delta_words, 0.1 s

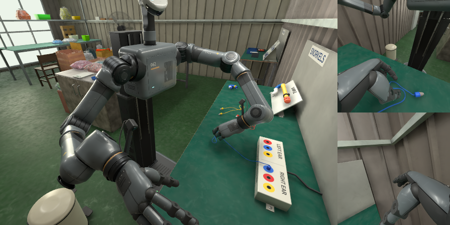R 21 317 180, 85 52 -3, 16 -32 -93, 96, tips 17 -13 122, 29 106 123, 6 107 125, -18 107 121. L 261 506 641, -6 83 56, 93 -16 33, 14, tips 17 -25 123, 25 -67 125, 6 -44 75, -13 -40 66. Base. Camera 559, 0 51 86, 100 0 0

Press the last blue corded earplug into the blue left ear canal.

R right 0t500500500 L right 10 up 18 away 19 tipaway 2 open 1i500499500m500500500r500500499 B500500500
